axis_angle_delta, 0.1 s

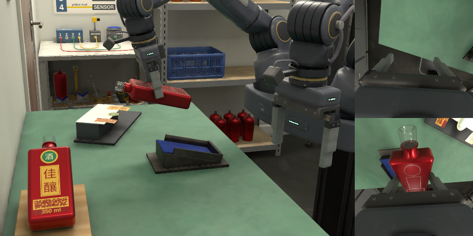R 551 -78 993, -22 6 -97, -26 -97 0, 80. L 495 395 988, 0 0 -100, 0 -100 0, 110. Base. Camera 1059 929 1291, -47 -82 -32, -87 49 2

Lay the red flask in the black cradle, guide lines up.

right position: -0.1 0.3 0.0; rotation: -0.81 0.45 -0.36 0.1; gripper: 7.0
left position: 0.0 0.0 0.0
base: 0.0 0.0 0.0
